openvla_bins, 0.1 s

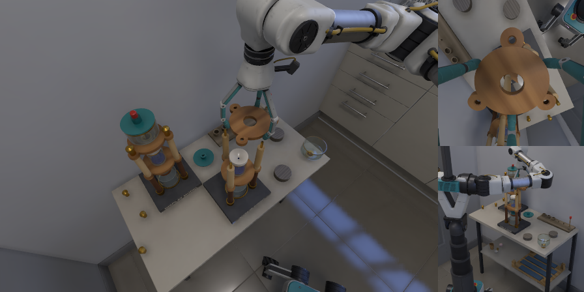R 88 -67 594, 4 56 83, -40 77 -50, 108, tips 0 -59 199, 53 31 199, -53 32 200. Base. Camera 835, -4 -56 -83

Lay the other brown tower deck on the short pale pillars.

123 136 126 128 128 128 136 128 128 128 128 128 128 128 128 128 128 128 128
